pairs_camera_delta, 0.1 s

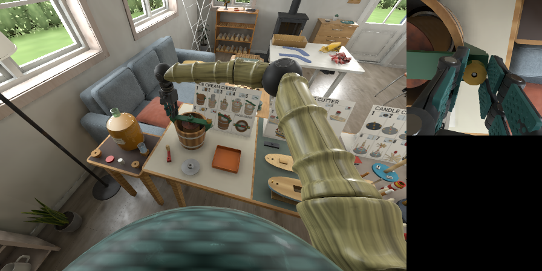R -176 -131 860, 0 65 76, -87 -37 33, 24. Base. Head 1 49. Camera 1535, 0 -66 -75

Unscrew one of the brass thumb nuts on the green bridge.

position x=-2 y=+0 z=-1 rotation rx=+0.0 ry=-16.9 rz=-19.4 grip=-23 | base forward=+0 left=+0 turn_left=+0.0
